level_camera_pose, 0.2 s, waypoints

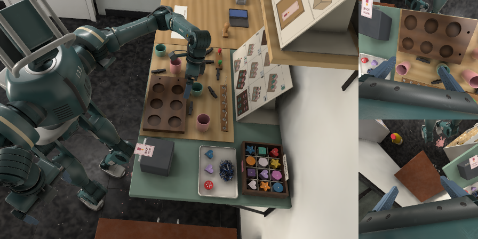R -299 714 208, 0 100 0, 48 0 88, 110. L 67 852 705, -15 97 -18, 10 19 98, 110. Base. Camera 1031, 3 84 54, 100 -4 0
R425678302500600500548500588110 L517713426485597482510519598110 B500500500

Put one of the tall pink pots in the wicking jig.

R425679302 L517716441488598483499517599110
